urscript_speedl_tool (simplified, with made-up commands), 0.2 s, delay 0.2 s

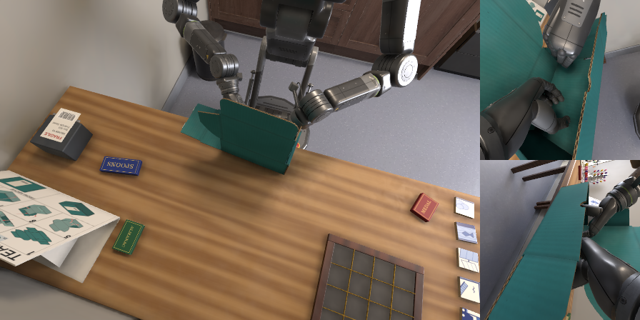R -15 743 431, -35 73 -58, 85 -2 -53, 3, tips 9 34 123, 16 58 124, 7 45 63, -10 42 57, -22 41 52. L 111 753 396, 0 100 0, 95 0 30, 34, tips 16 -21 124, 21 -68 124, 4 -71 124, -13 -73 122, -27 -75 109. Base. Camera 1590, 1 91 41, 100 -1 0

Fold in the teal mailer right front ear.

right: speedl(in_tool([-0.005, 0.000, -0.024, 0.00, 0.00, 0.00]), a=5)
right: rq_move(224)
right: set_thumb([0.000, 0.000, 0.000])
right: set_index([-0.004, 0.014, 0.004])
right: set_middle([0.000, 0.000, 0.009])
right: set_ring([0.000, 0.000, 0.000])
right: set_little([0.002, -0.002, 0.009])
left: speedl(in_tool([0.000, 0.000, 0.000, 0.00, 0.00, 0.00]), a=5)
left: rq_move(174)
left: set_thumb([0.000, 0.006, 0.002])
left: set_index([0.001, -0.006, 0.002])
left: set_middle([0.000, 0.000, 0.000])
left: set_ring([0.000, 0.000, 0.000])
left: set_little([0.000, 0.000, 0.000])
set_base([0.000, 0.000, 0.00])
